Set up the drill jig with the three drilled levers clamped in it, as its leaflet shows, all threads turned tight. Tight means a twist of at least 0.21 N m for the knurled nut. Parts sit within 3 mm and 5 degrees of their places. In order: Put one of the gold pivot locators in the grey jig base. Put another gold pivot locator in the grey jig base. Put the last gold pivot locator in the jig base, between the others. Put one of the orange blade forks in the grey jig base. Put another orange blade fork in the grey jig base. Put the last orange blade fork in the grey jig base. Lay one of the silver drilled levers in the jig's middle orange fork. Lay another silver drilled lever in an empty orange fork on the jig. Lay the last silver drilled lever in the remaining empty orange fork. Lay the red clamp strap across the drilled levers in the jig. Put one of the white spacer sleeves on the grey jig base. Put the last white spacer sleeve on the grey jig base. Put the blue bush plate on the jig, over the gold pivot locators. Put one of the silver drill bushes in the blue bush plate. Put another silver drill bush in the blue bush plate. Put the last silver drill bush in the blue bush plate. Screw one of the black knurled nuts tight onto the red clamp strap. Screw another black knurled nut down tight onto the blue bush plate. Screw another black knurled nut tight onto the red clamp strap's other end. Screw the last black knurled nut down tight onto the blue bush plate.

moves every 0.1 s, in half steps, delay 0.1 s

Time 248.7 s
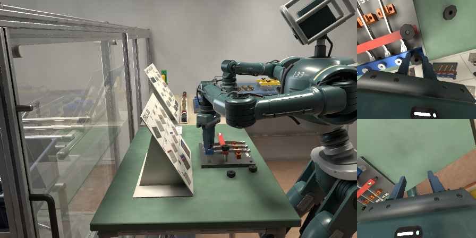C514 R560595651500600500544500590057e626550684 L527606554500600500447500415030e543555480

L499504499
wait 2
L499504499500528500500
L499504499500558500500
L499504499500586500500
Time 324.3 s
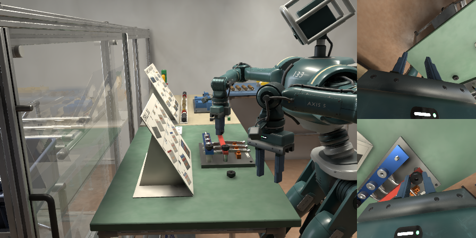C514 R543609606500600500552500585031e578550671 L556595451500600500439499579045e622547415

hold
hold
hold
R500500500500512500500
R500500500500524500500
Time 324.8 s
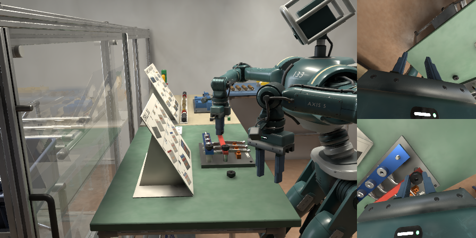C514 R543609606500600500546500589031e578550671 L556595451500600500439499579045e622547415

R500500500500528500500
R500500500500526500500
R500500500500518500500
hold
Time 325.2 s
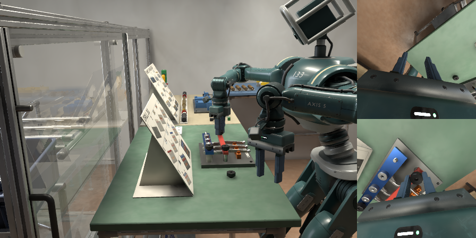C514 R543609606500600500559500581031e578550671 L556595451500600500439499579045e622547415

hold
R500500500500504500523
hold
hold
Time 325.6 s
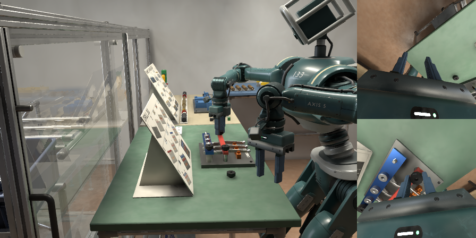C514 R543609606500600500562499579034e578550671 L556595451500600500439499579045e622547415

hold
hold
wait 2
R500498500
hold
